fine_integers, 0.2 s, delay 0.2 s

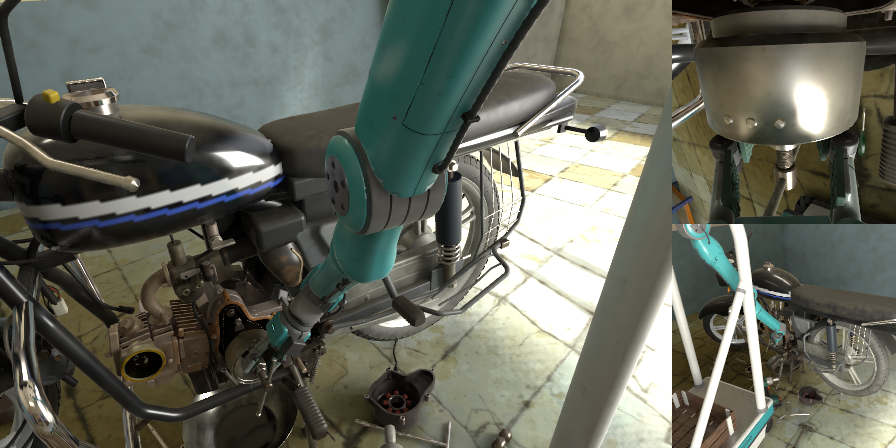R 820 -47 378, 36 53 -77, -19 -77 -62, 45. Camera 257 211 1039, 65 -57 -49, -68 -73 -5
81996,-4653,37811,-24544,3939,-3841,4478

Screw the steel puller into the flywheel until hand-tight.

81346,-5680,39358,-24594,3922,-3912,4478
